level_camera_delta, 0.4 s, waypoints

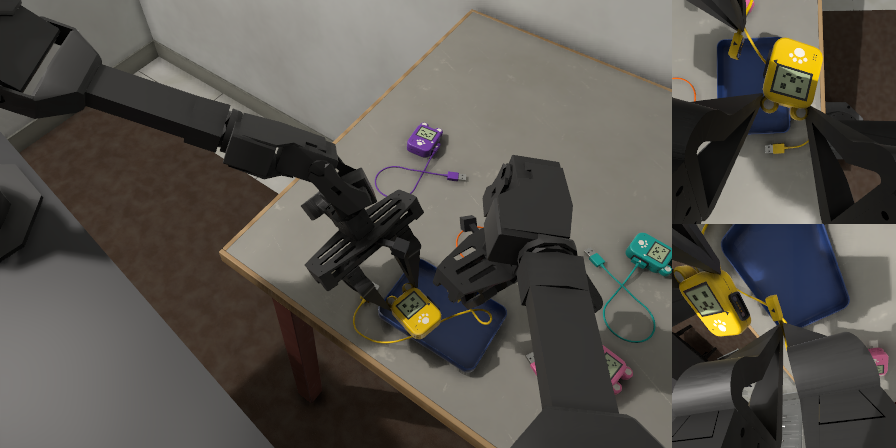R 148 603 292, -12 98 -14, 80 18 57, 2. L 60 612 314, 44 83 -34, -77 15 -62, 42. Camera 703, -2 83 56, 100 3 0

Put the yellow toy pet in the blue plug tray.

R498498500500500500498 L500500500500500500490
